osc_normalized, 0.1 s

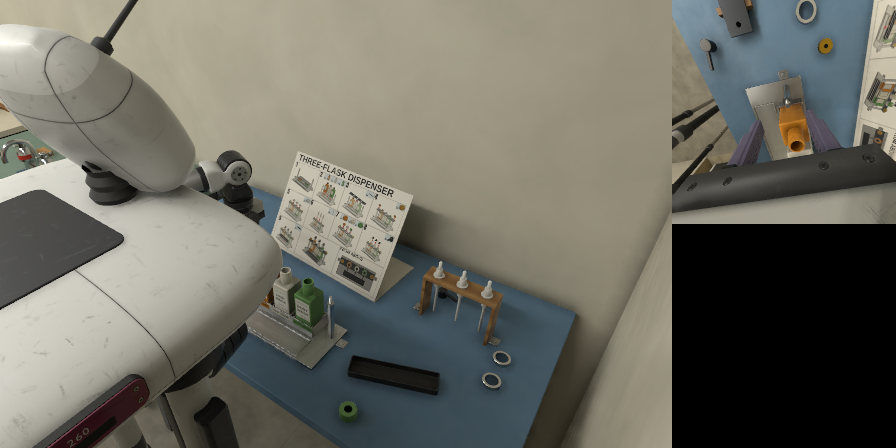R 551 243 171, 0 0 -100, 100 0 0, 58. Base. Camera -49 -482 852, 67 49 -56, 59 -81 -1

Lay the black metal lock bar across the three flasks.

[-0.025, 0.138, -0.054, 0.000, 0.000, 0.000, -0.21, 0.000, 0.000, 0.000]
